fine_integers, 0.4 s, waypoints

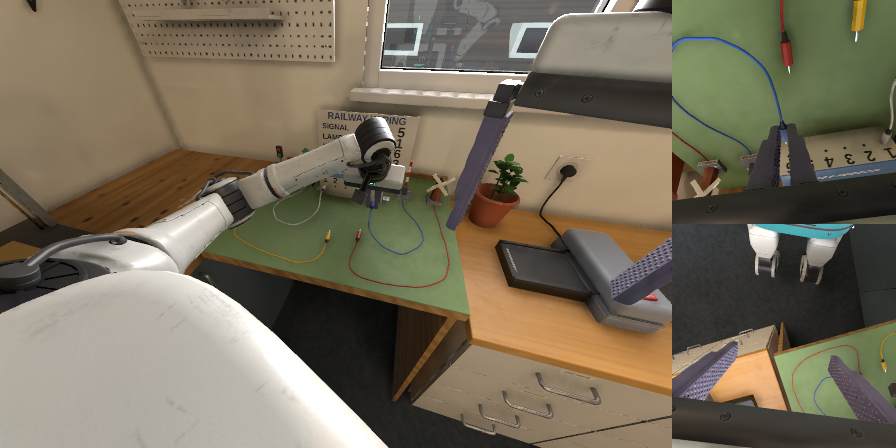R 372 8 279, 0 0 -100, 0 100 0, 128. L 599 314 64, 45 21 -87, -40 91 1, 11. Camera 134 55 439, 57 49 -66, 65 -76 0
37201,842,27933,-4,31410,12,12800,59931,31375,6420,-5422,25716,1517,1112

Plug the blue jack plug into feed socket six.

37216,859,27934,-6,31412,15,12800,63741,32804,5269,-5577,25631,1588,0
